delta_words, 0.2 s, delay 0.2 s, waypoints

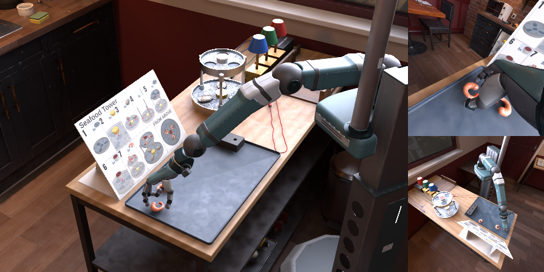R -161 1143 1168, -6 93 -35, -99 0 17, 34, tips 15 13 124, 15 81 125, 6 43 74. Base. Camera 2016, 0 60 80, 100 1 0

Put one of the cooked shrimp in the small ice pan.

R right 0 cw 1 close 5t500505500i500495500m500500499 B500500499
